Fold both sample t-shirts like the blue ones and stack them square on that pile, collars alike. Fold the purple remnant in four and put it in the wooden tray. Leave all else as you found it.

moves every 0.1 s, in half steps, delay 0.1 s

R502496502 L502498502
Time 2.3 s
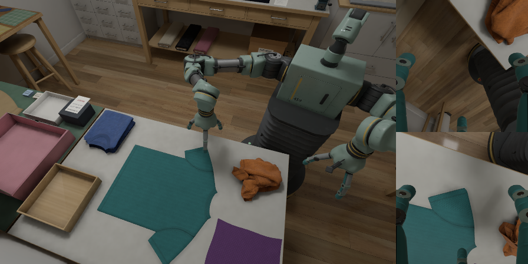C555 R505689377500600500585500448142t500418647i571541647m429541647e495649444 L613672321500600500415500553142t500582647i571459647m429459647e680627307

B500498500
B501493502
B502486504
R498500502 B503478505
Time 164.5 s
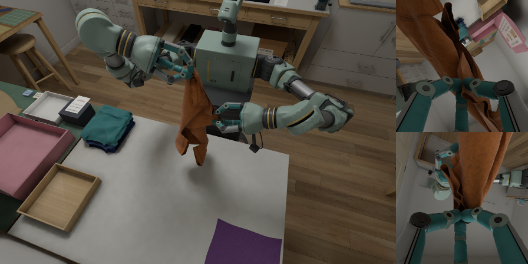C555 R492591359590542490522477595000t500490643i507503643m493501642e437624405 L512629349415542532461490408000t500510643i505497642m495496642e615639361

R496496504 L522456500472486497500
R496494504e510498494 L522452500470484497500
R496494506e512500492 L522450500470484497500
R498494506e514500492 L522448502468482497500
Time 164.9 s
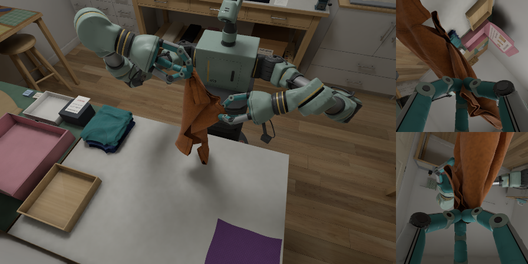C555 R491591359590543490522477595000t500490643i507503643m493501642e437624405 L516621347414548516469475408000t500510643i505497642m495496642e619632364

R496496504e508498496 L522448502468482497500t500479486
R496494504e510498496 L522446502466482497500
R494494504e510496496 L520444502466482497500
R496494506e512498494 L518444504464482497500
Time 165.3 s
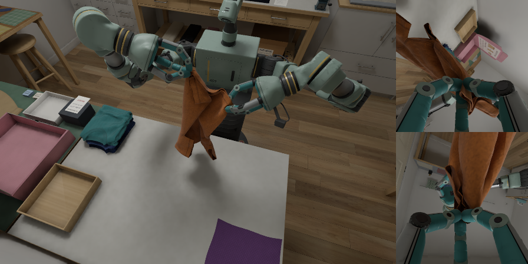C555 R491590359590542490522477595000t500490643i507503643m493501642e439624404 L520612347414551497478458412000t500510643i505497642m495496642e623624369

R496494504e514498494 L518444504464482497500
R496494506e512498494 L516442506464482495500
R496494504 L514442506466484487500
R494494504 L512442506470484481500
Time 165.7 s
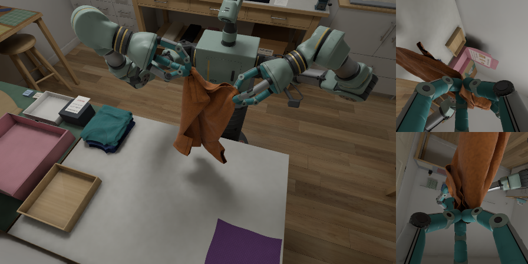C555 R490589360590542490522477595000t500490643i507503643m493501642e441624403 L524603346417551476486440421000t500509643i505497642m495496642e626617374

R494494504 L508442506472486477500
R492496504e510498496 L508444506473486475500
R494496502500500498500e514500492 L508446506473486475500
R496494502e516502492 L510446506473486475500
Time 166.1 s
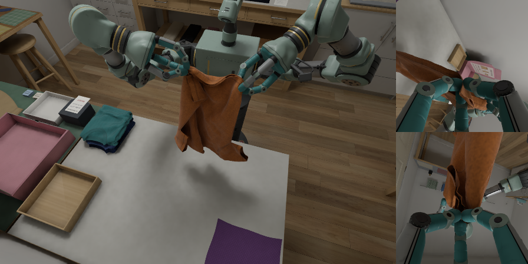C555 R489589360590542490522477595000t500490643i507503643m493501642e441623403 L526593346428557460482429432000t500509643i505497642m495496642e623605379

Re514500494 L510448506476486476500
L508450508476486478500
L504454508478488480500
R498496504e492496508 L504456508480488480500
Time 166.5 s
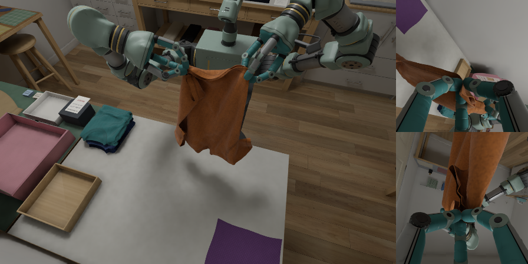C555 R488588360590542490522476595000t500490643i507503643m493501642e443623402 L528585346440559446477423441000t500510643i505497642m495496642e619594386

Re488494510 L504458508480490480500
R498496504500502500500 L502462508482490482500
R498502504 L502466508484492484500
R500508506t500519487i474485478m525488479 L502470506486492488500
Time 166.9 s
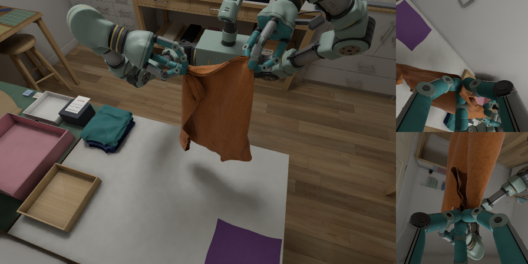C555 R488588360590542489522476595000t500490643i507503643m493501642e441623403 L529578347450558436471419449000t500510643i506497642m495496642e614586393

R500514506t500514492i480489485m520492486 L502480506490494492500
R500518508t500512494i482490488m517493489
R500522508t500508496i488494492m511496493
R500522508t500498500i500501499m500503500
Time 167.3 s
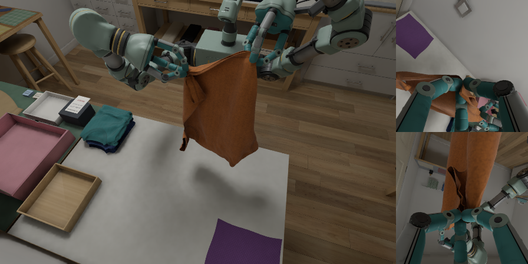C555 R488591360590542489523476594001t500490644i507504643m493501643e440626402 L529575347455557431469418452000t500510643i506497642m495496642e612582396

R500524508t500487503i513508503m488510504
R500522508t500490503i510506503m490508504
R500522508t500485503i516509503m484511503
R502520508t500495501i506503501m494504501
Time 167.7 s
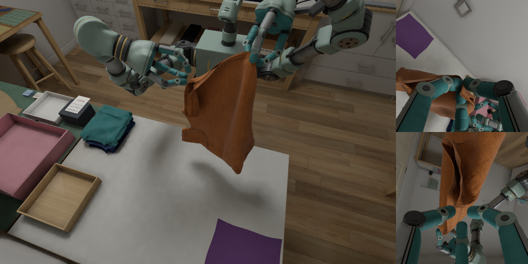C555 R488596361590542489523476594023t500479646i517509646m484509646e438632401 L529575347455557431469418452000t500509643i506497642m495496642e612582396

R502518508t500491500i509505500m491505500
R500516508t500497500i503502500m497501500
R494520512500504500500t500495500i505503500m495503500
R486526516500508500500t500497500
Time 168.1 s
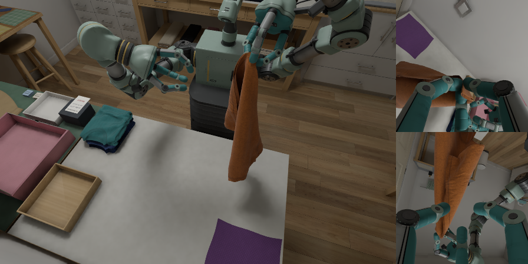C555 R488599362590542489523476595041t500471647i525514646m475514647e437636401 L529575347455557431469418452000t500509643i506497642m495496642e612582396

R478532522500512500500t500497500i503502500m497502500
R474538525500514500500t500497500i502502500m497501500
R473544529500516500500m498501500
R471550531500518500500t500498500i502501500m498501500
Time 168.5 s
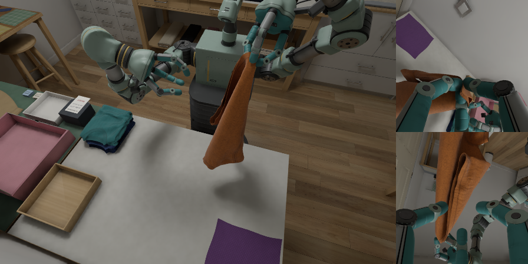C555 R484605365589541482530476592049t500467647i528516646m472516647e432644403 L529575347455557431469418452000t500509643i506497642m495496642e612582396

R469554533500520500500
R467554533500520500500t500498500i502501500m498501500
R467554533500520500500
R467556533500520502500t500498500i502501500m498501500
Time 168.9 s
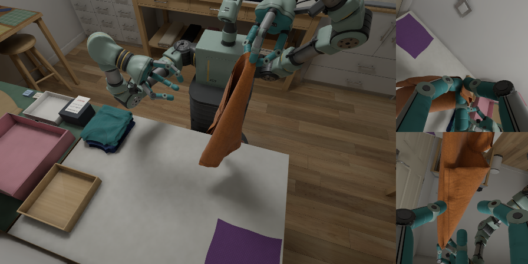C555 R478615370586541471541476588054t500465647i530517647m470517647e425656407 L529575347455557431469418452000t500509643i506497642m495496642e612582396

R469554533502522502500e469564537
R469554533502520502500t500498500i502501500m499501500
R471548531500518500500
R475544527500516500500m499501500
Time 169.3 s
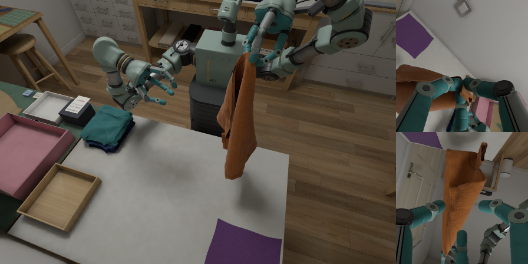C555 R472626375582542460552476582058t500463647i532518647m468518647e418667414 L529575347455557431469418452000t500509643i506497642m495496642e612582396

R478538522500514500500
R482532518500512500500
R488520514500508500500
hold
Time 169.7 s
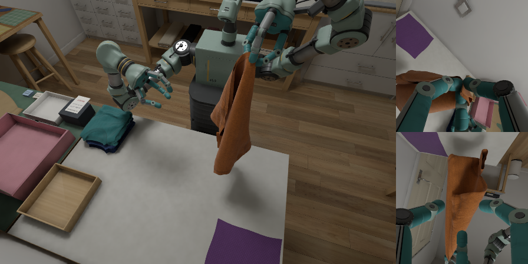C555 R468633378578541453559476577059t500462647i532519647m468519647e414675421 L529575347455557431469418452000t500509643i506497642m495496642e612582396

hold
hold
hold
hold
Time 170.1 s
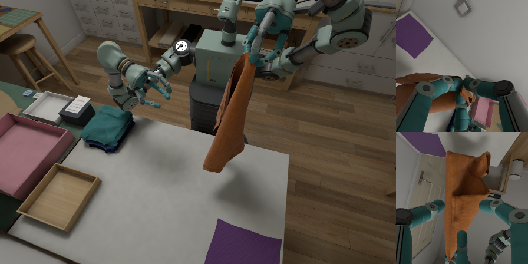C555 R467633379577541452560476576059t500462647i532519647m467519647e413676422 L529575347455557431469418452000t500509643i506497642m495496642e612582396

R504496502 L502498502500502500500
R504496500
L504498500
hold
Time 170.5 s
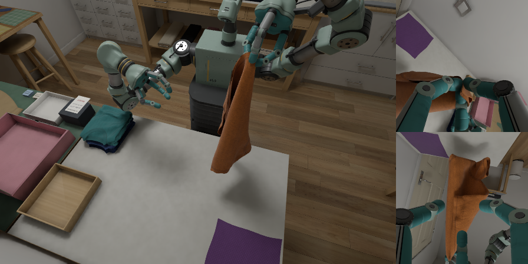C555 R468633379577541452560476576059t500462647i532519647m467519647e413676422 L529575347455557431468418452000t500509643i506497642m495496642e612582396

R502498502
hold
hold
hold
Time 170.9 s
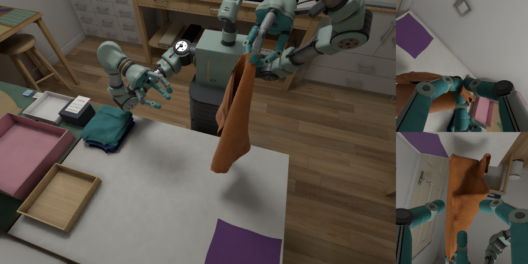C555 R468633379577542452560476576059t500462647i532519647m467519647e414676422 L529575347455557432468418452000t500509643i506497642m495496642e612582396

hold
hold
hold
hold
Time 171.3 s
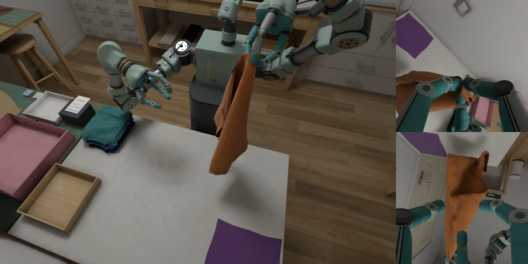C555 R468633379577542452560476576059t500462647i532519647m467519647e414676422 L529575347455557432468418452000t500509643i506497642m495496642e612582396

hold
hold
hold
hold
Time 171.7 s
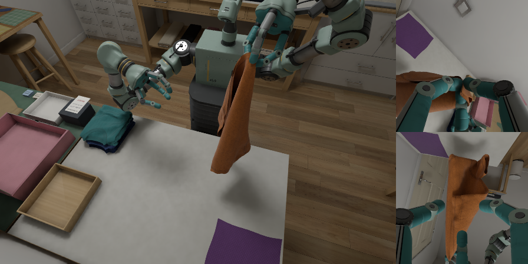C555 R468633379577542452560476576059t500462647i532519647m467519647e414676422 L529575347455557432468418452000t500509643i506497642m495496642e612582396

hold
hold
hold
hold
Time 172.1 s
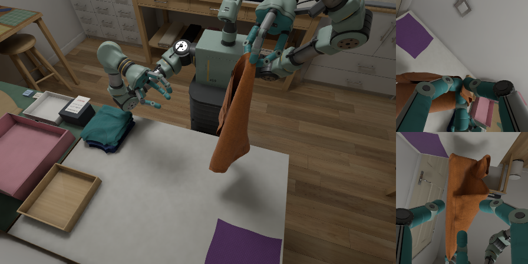C555 R468633379577542452560476576059t500462647i532519647m467519647e414676422 L529575347455557432468418452000t500509643i506497642m495496642e612582396

hold
hold
hold
hold
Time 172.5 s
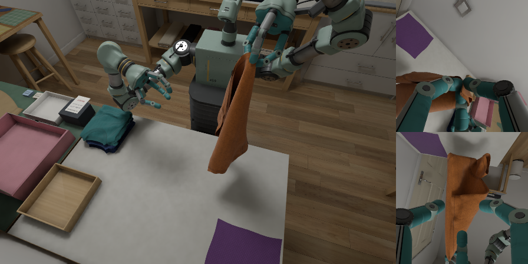C555 R468633379577542452560476576059t500462647i532519647m467519647e414676422 L529575347455557432468418452000t500509643i506497642m495496642e612582396

hold
hold
hold
hold
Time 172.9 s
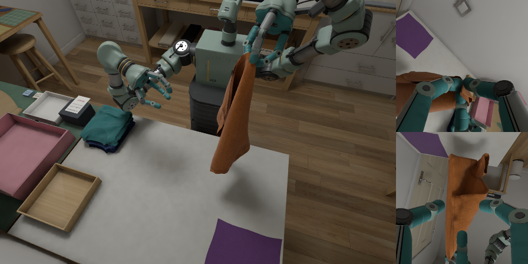C555 R468633379577542452560476576059t500462647i532519647m467519647e414676422 L529575347455557432468418452000t500509643i506497642m495496642e612582396

hold
hold
hold
hold
R508498500498498500500 L502498502500506500500
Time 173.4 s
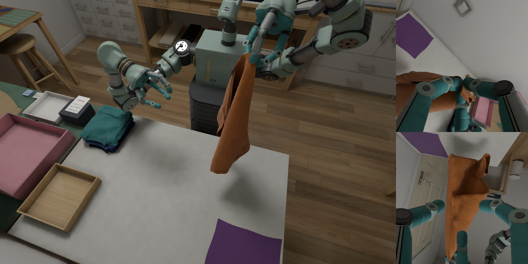C555 R468633379577542452560476576059t500462647i532519647m467519647e414676422 L529575347455557432468418452000t500509643i506497642m495496642e612582396

R514498498496496502500t500501500 L502498502500514500500
R522500494494494502500 L504498502500520500500
R526500491494494502500i499499500m502499500 L506496500500526500500
R528500491492492500500m501499500e531512471 L506498500500528500500
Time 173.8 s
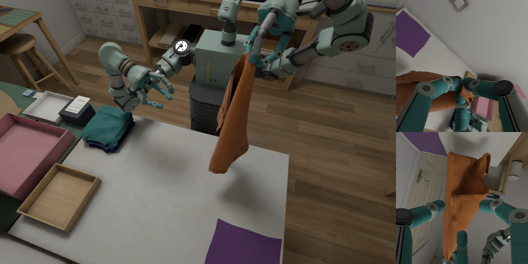C555 R470633378578541453558478578059t500463647i532519647m467519647e415676420 L529575347449557436464418455000t500509643i506497642m495496642e613584395

R530500491492492500500t500502500 L504498500500532500500
R532500489490490500500t500501500m501500500 L504498502500534500500
R532500489490490502500t500501500i499500500m502499500 L504496500500536500500
R534500489490490502500i499499500m501499500 L504496500500536502500
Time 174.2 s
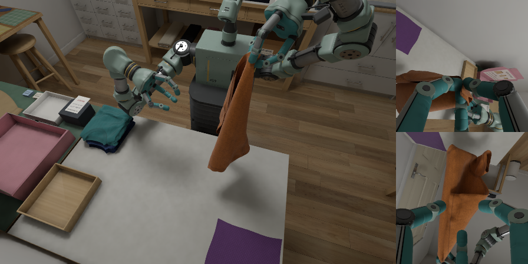C555 R475634376581539455554483582056t500464647i532518647m469518647e420679416 L529575347438558447456418463000t500509643i506497642m496496642e616588391

R534500489490490502500t500501500i499500500 L502496500500538502500i473515476
R536500489490490502500i498499500m501499500 L502498500500540502500
R536502487490488502500i499500500 L502498500498540500500
R536502487490488502500t500505499i495497499m506497499e543514471 L502498500498538500500
